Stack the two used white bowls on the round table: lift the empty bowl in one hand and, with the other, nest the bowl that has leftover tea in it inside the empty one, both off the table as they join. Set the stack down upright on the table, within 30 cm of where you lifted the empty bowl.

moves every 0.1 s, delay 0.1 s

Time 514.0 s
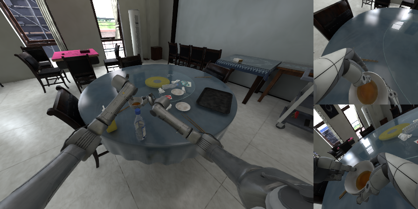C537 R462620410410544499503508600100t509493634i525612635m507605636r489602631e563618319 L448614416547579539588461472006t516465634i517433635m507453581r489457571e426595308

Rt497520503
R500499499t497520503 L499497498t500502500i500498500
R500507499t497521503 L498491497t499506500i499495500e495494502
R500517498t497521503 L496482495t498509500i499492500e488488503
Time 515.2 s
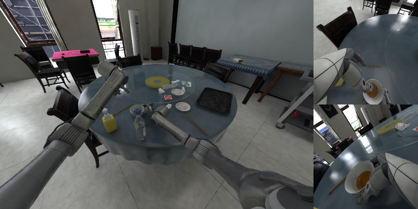C537 R462639410410544500504508600100t509492633i525612635m507605636r489602631e560624314 L439593409547579539588461472043t512490634i516409635m507453581r489457571e414588308

Rr500501500
Rt500501500i500500499m500501500r500502500
Rt500501500i500499500m500501500 L501499499
Rt500499498i500505497m500503500r500504500
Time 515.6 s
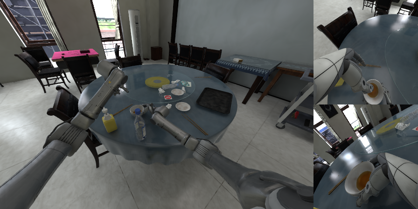C537 R462639410410544500504508600104t508487632i526614634m507606636r489604631e560624314 L439593409547579539588461472043t512490634i516409635m507453581r489457571e414588308

Rt500496496i499508495m500509499r500508500
Rt499493494i499511493m500512496r500511499
Rt499495497r500511497
R500499499t500499500i500503497r500508496
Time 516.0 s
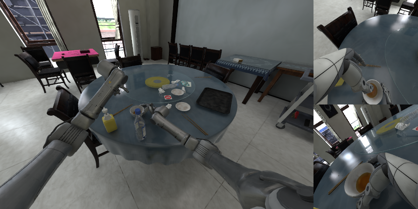C537 R462639410410544500504508600104t508482627i525623629m507618633r489615630e560624314 L439593409547579539588461472043t512490634i516409635m507453581r489457571e414588308

Rt500501502i500497502r500505497
hold
hold
hold
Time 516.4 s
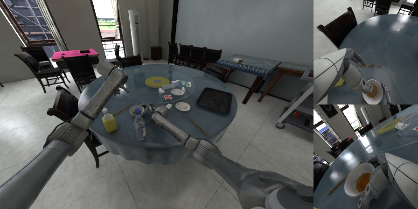C537 R462639410410544500504508600104t508483629i525620631m507619632r489620627e560624314 L439593409547579539588461472043t512490634i516409635m507453581r489457571e414588308

Ri500499500
hold
R501498499t500498499i500501499m500502499r500501499 Lt500503500i500496500
R508494499t499495498i500505497m500505497r500505497 Lt499506500i500493500
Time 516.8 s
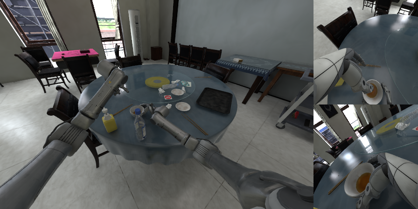C537 R462639410410544500504508600104t508483629i525619631m507620632r489620627e560624314 L439593409547579539588461472044t512491634i516408635m507453581r489457571e414588308

R518489498t499491496i500508494m500508494r500508495e519494504 Lt499509500i500490500
R530483498t499489496i500510493m500510493r500508494e531491505 Lt498510499i500490500
R538479499500499500500t499489492i500511491m500509492r500507494e537489504 Lt498510499i500490500
R541477499t499492493i500509493m500509493r500507494
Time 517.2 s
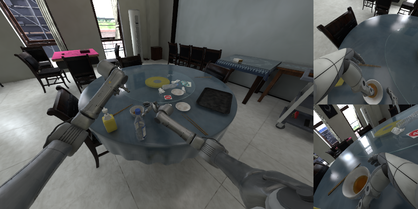C537 R473633410410545500504508600104t506469623i525631623m507631623r489630620e572622314 L439593409547579539588461472063t510503634i516394636m507453581r489457571e414588308

R538478499t500496495r500507494
R529482499t500499498
R520488499
R509494499
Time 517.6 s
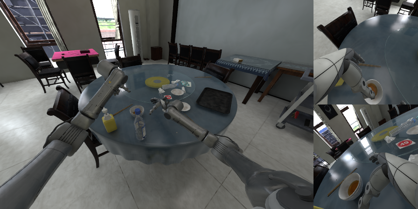C537 R486626410410544500504508600104t506466618i525636618m507636619r489637614e583618314 L439593409547579539588461472068t509506633i516391635m507453581r489457571e414588309

hold
hold
hold
hold
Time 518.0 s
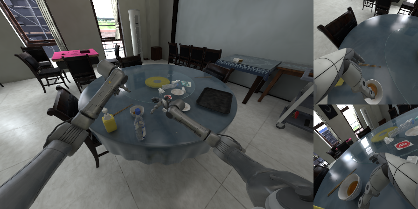C537 R487626410410545500504508600104t506466618i525636618m507636619r489637614e584618314 L439593409547579539588461472068t509506633i516391635m507453581r489457571e414588308

hold
hold
R500499499
hold
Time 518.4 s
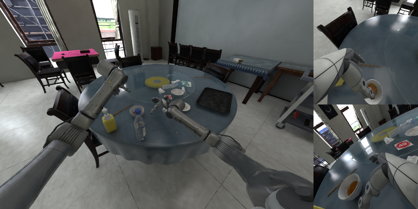C537 R487626410410544500503508600104t506466618i525636618m507636619r489637614e584618314 L439593409547579539588461472068t509506633i516391635m507453581r489457571e414588308

hold
hold
hold
hold
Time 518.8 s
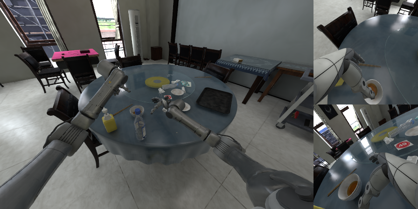C537 R487626410410544500503508600104t506466618i525636618m507636619r489637614e584618314 L439593409547579539588461472068t509506633i516391635m507453581r489457571e414588308

hold
hold
hold
hold
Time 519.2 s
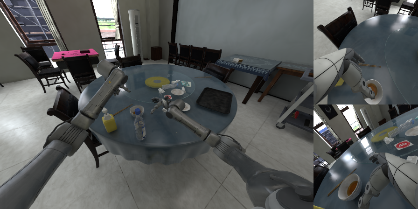C537 R487626410410544500503508600104t506466618i525636618m507636619r489637614e584618314 L439593409547579539588461472068t509506633i516391635m507453581r489457571e414588308

done
